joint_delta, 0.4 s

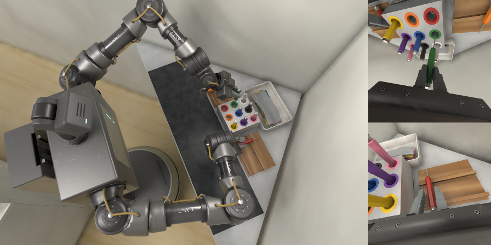R joints 83 22 -99 106 -75 -54 171, 615 -140 868, 71 -1 -70, 0 -100 1, 25. L joints 112 15 -117 100 -43 -23 -31, 660 42 1004, 65 -28 -70, 40 92 0, 16. Torso joints 692. Base. Camera 308 -351 1969, 8 35 -93, 93 -37 -6

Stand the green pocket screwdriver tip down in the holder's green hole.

R485503496492524488476500 L463498489498521466485494 B500500500
